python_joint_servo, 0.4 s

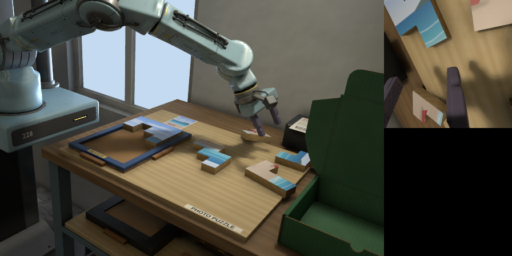R joints 3 64 50 74 -84 47 -109, 731 267 96, 45 18 -87, -23 -92 -31, 54. Torso joints 511. Base. Camera 1071 -578 456, -51 77 -38, 82 57 8
arm.servo_j([0.047, 1.109, 0.870, 1.295, -1.460, 0.827, -1.908])
arm.gripper.move(0.054)
torso.move(0.511)
base.move(0.000, 0.000, 0.000)

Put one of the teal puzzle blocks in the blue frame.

arm.servo_j([-0.135, 1.256, 0.788, 0.836, -1.434, 1.060, -2.517])
